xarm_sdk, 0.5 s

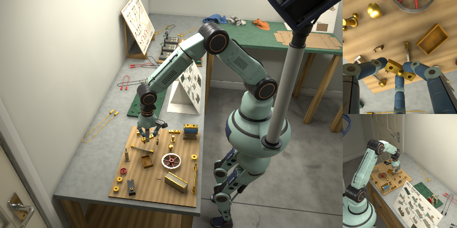R 494 220 951, 1 1 -100, 78 63 1, 27, tips 0 -34 146, 13 7 146, -14 8 146. Base. Camera 298 1094 1853, 8 -76 -65, -99 -12 3
arm.set_servo_cartesian([494.3, 220.4, 950.9, 179.4, 0.0, 128.9])
arm.set_gripper_position(161)
arm.move_thumb(0.0, -33.9, 145.7)
arm.move_index(12.5, 7.4, 146.4)
arm.move_middle(-14.1, 7.6, 145.8)
base.move(0.0, 0.0, 0.0)

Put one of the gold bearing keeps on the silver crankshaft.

arm.set_servo_cartesian([525.5, 77.5, 976.0, 179.8, 0.3, 145.3])
arm.set_gripper_position(74)
arm.move_thumb(0.0, -27.5, 144.0)
arm.move_index(-2.5, 2.0, 138.4)
arm.move_middle(1.1, 4.3, 138.2)
base.move(-0.1, 0.1, 0.0)
